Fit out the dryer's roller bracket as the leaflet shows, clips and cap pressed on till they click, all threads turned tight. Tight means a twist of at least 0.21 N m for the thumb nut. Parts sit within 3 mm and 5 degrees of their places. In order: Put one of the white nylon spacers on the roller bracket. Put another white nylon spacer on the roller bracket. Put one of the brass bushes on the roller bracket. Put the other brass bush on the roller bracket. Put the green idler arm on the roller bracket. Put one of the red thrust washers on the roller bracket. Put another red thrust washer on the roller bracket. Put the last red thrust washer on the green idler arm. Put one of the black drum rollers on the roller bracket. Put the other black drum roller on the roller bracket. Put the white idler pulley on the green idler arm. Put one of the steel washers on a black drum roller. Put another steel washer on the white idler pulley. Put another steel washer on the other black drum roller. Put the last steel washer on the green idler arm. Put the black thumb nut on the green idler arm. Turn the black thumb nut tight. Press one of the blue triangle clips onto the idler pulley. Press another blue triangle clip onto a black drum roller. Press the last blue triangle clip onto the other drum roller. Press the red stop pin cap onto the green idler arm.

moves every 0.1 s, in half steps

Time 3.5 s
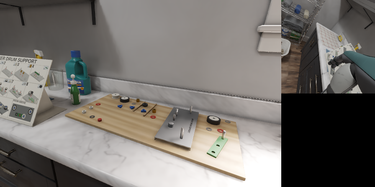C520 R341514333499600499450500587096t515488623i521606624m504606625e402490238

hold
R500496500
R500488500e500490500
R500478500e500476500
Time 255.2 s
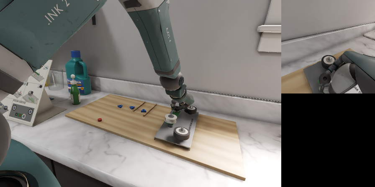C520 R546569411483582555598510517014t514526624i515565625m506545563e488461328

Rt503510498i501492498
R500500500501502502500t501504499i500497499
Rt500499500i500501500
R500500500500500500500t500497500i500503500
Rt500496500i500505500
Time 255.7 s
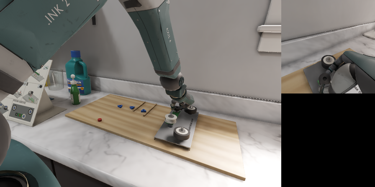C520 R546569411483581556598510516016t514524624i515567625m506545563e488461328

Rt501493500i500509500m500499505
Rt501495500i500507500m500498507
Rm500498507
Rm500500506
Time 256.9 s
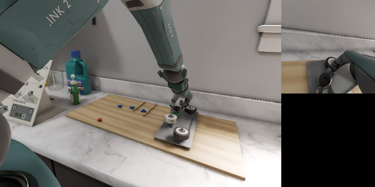C520 R546569411482593532591504541027t515518624i515576625m506543574e488462329

R495498507470442465500
R495498507477448467500
R497498505483460475500
R497500502489474483500
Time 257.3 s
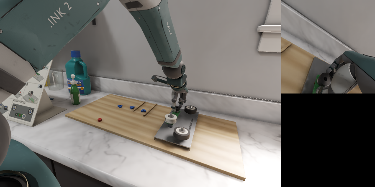C520 R546569411500600506565496576027t515518624i515576625m506543574e488462330

R497500500499488488500
R497498500507498492500
R500496500511500491500
R500496500514500489500
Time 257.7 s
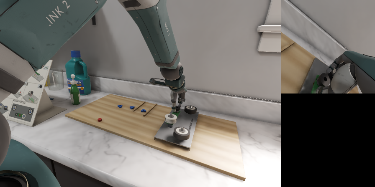C520 R545569411506600507561491579027t515518624i515576625m506543574e487461329

R500496500514500492500
R500496500511502494500
R502498503505500496500
R505500509
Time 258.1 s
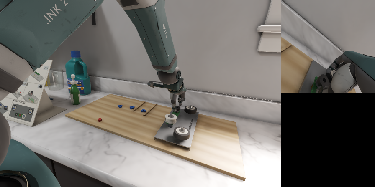C520 R546568412512598516560480578027t515518624i515576625m506543574e486461329

R497500525500496500500
R491500540500494500500t500501500
R503500546t501505500
R522502544t501508500
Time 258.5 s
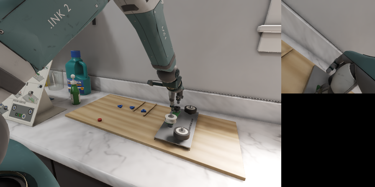C520 R545568419512598516557480579033t516511625i515576625m506543574e487464332

R540502525500504500500t499510499
R545500503500506500500t497508499
R537500479502506499500t494505499
R522500463502506499500t494500500
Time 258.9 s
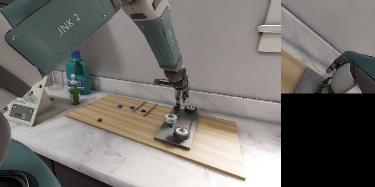C520 R554568420512598516560480577021t517524624i515576625m506543574e490467333

R498500456500504500500t496498500
R476502460t498496500
R461502477500498500500t500494501
R456502496500494500500t502492501
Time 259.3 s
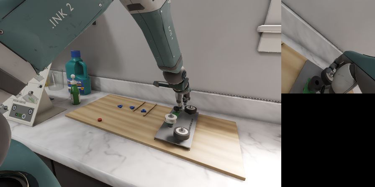C520 R550568413513598516561480576021t509524623i515576625m506543574e488462329

R462500520500492500500t505492501
R475500540500492500500t508496501
R498502550t509501501
R523502545t508506500
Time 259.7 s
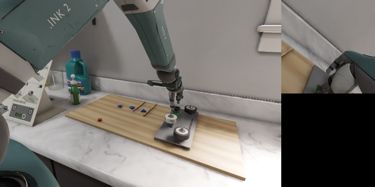C520 R545568417512598516557480579034t513510624i515576625m506543574e487464332

R541500526500504500500t504510500
R547498504500506500500t500510500
R538500480500508500500t495508500
R524502463500506500500t493503500
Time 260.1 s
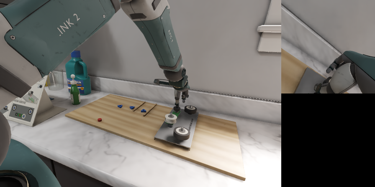C520 R553568420512598515560481577021t523523624i515576625m506543574e490467333

R500502454502504499500t492499500
R475502459t493495500
R460502475500496500500t495491500
R455502497498494501500t499489501
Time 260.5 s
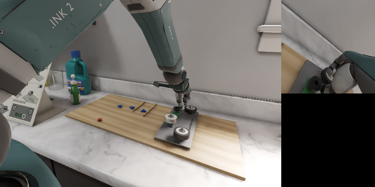C520 R551568412513598516561479576019t510525623i515576625m506543574e488462329

R460502521498492501500t503490501
R474502541500492500500t507494501
R497502548t510499501
R521502547t509505501
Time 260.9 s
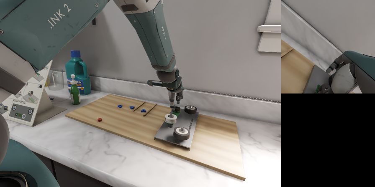C520 R545568419512598516557480579036t513508624i515576625m506543574e487464332

R541500526500504500500t505509500
R548500503500506500500t501511500
R540498479502506499500t495509499
R524500463502506499500t493504500
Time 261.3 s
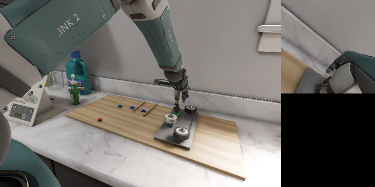C520 R553568420512598516560480577022t523522624i515576625m506543574e490467333

R501502456500504500500t492499500
R476502460t493496501
R460502475500496500500t495492501
R453502496500494500500t499490501
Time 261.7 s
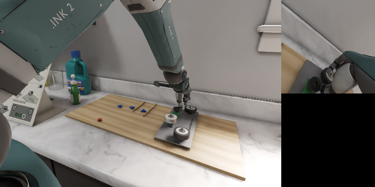C520 R552568413513598516562480576018t512527623i515576625m506543574e488462329

R460502521500492500500t503490501
R472504542498492501500t508493501
R497502548t510499501
R521502547t510505501
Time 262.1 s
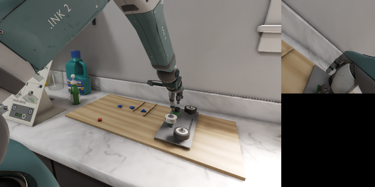C520 R545568419511598515558481580036t513508624i515576625m506543574e487464332

R541500526502504499500t505509500
R548500503502506499500t501511500
R538500480502506499500t496509499
R523500464500506500500t493504500
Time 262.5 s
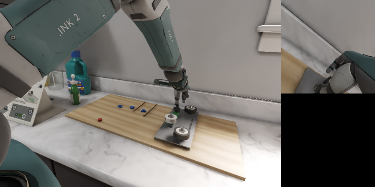C520 R552568421512598516560480578025t523520624i515576625m506543574e490467333

R501500456500504500500t492500500
R477502457t493496500
R460504475500498500500t495493501
R453504496500494500500t499489501
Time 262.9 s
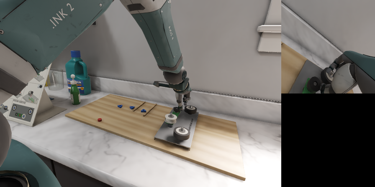C520 R551568413513598516561480576018t510527623i515576625m506543574e488462329

R460502521498492501500t503489502
R473504539498492501500t508491502
R498506550t511497501
R517504548t511504500
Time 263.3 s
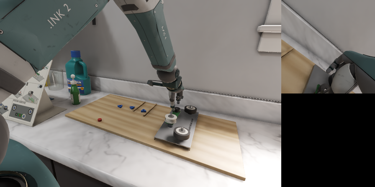C520 R545568417512598515558481579035t510509625i515576625m506543574e487464332

R519502528t507510500
R510500513t502513500
Rt499508500
Rt497505500
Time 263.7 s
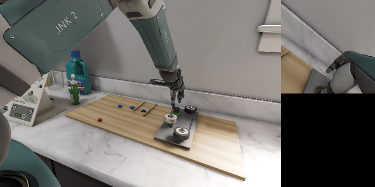C520 R548568422511598516558481579028t520517625i515576625m506543574e488466334

R504500502t496501500
R522500498500502500500t497499500
R538500493500506500500
R536500477500506500500
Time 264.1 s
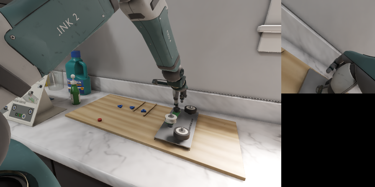C520 R550568422512598516559480578024t517520625i515576625m506543574e490467334

R523500461500506500500t497497500
R498500456t497497500
R477502457t497495500
R462502474500498500500t500493500
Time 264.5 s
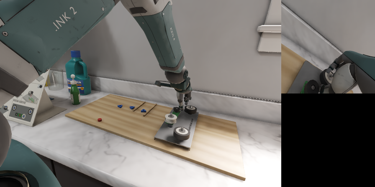C520 R553568414513598515562480576021t512524624i515576625m506543574e489464330

R455502492500496500500t502491501
R468500502500496500500t505493501
Rt506497501
Rt504500500
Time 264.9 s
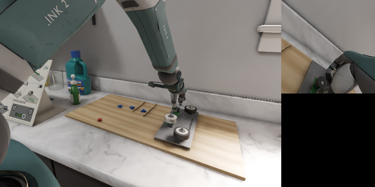C520 R546568413512598516560480578030t514515624i515576625m506543574e487461329

Rt501503500
R498500504t499504500
R490500520500496500500
R488500537500494500500t500503500
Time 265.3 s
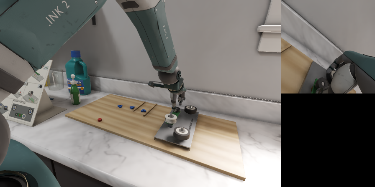C520 R546568413512598516560480578029t514515625i515576625m506543574e487462330

R503500546t502505499
R522500544t504510499
R539500530502502499500t505517500
R551500513502506499500t504525499
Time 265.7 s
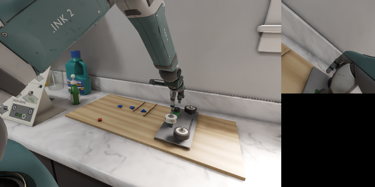C520 R548568420511598515558481579046t517499624i515576625m506543574e488466333

R548504493503508498500t500531499
R529502469503506498500t497530497
R506498459502504499500t494527497
R489500463t490523496
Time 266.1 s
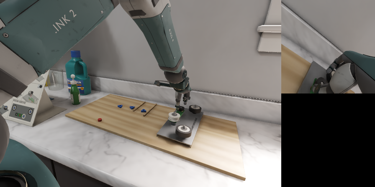C520 R553568416512598515562481576024t526520624i515576625m506543574e490465331

R472498477502498499500t489516497
R461496495500494497500t488510497
R462498522499492498500t494498500
R475502540500492500500t499487503
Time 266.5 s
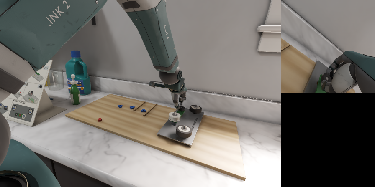C520 R546568414512598516559480578010t512534621i515576625m506543574e487462330

R499502544t502485503
R519500541t503489502
R534500524500502500500
R542500502500506500500t501497500
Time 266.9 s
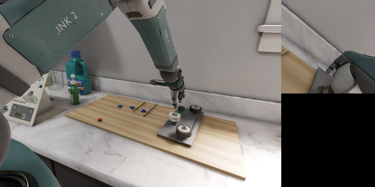C520 R549568422512598516558480579025t515520624i515576625m506543574e489467334

R538498478500508500500
R525498460500506500500
R504500454t490500500
R483500452t488496501
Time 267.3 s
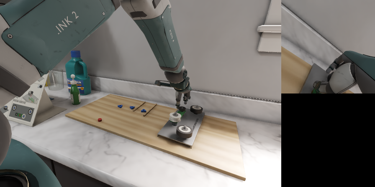C520 R553568417512598516562480576019t528525623i515576625m506543574e490465331

R466500466t486491501
R459498489500494500500t487495500
R467500506t496499500
Rt501501500
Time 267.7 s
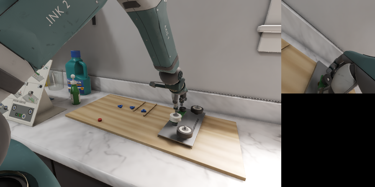C520 R547568413512598516560480577027t512517624i515576625m506543574e487462329

R497500500
hold
hold
R501500502498500501500
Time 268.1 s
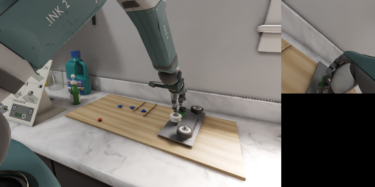C520 R546568413512598516560480577026t515518624i515576625m506543574e487462329

R507502499495500504500
R516504500491502507500
R521504501486502511500
R522504503484502512500
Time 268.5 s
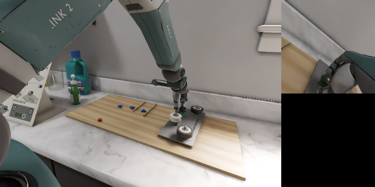C520 R549569413507599509562489578026t515518624i515576625m506543574e488463330

R522504503486502511500
R516504500489502509500
R510502500491500505500
R506502501490488497500
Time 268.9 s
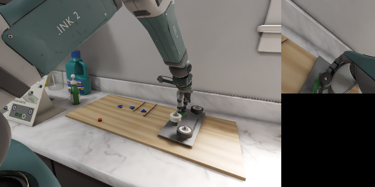C520 R552570413500600500563500578026t515518624i515576625m506543574e491467332

R500502503487476487500
R495500504481456476500
R492500503476440466500
R490502503475432459500
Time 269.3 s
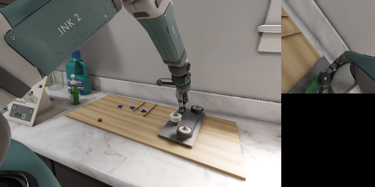C520 R552570413515598490542503591026t515518624i515576625m506543574e490467333

R490504500478436456500
R493502498486450463500
R493502498492466473500t500505500i500495500
R496502498496484485500
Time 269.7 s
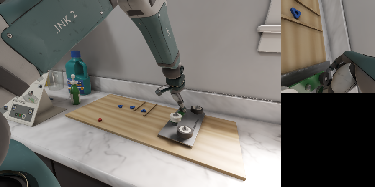C520 R552570413547588490503509600026t515518624i515576625m506543574e488466333

Rt500505500i500495500
R500500500500500500500t500504500i500495500
Rt500504500i500498500
Rt500504500i500501500
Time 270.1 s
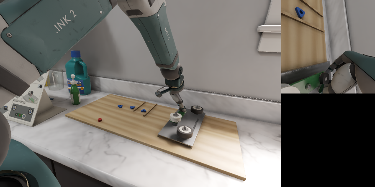C520 R552570413550586492499510599017t515525624i515570626m506543574e488465333

Rt500504500i500501500
Rt501504499i501493499
Rt501511497i502485497m500500497
Rt502518494i503479494
R500500500501502502500t502520494i503479494m500500497
R503498500500508510500t501520494m500500497
